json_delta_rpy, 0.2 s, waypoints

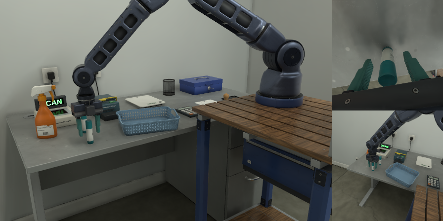R 429 700 52, 0 0 -100, 0 -100 0, 60. Camera -647 1028 464, 80 -52 -29, -54 -84 -1

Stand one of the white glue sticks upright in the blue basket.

{"arm": {"position": {"x": 0.0, "y": 0.0, "z": -16.2}, "rotation": {"roll": 0.2, "pitch": 0.0, "yaw": -0.1}}}
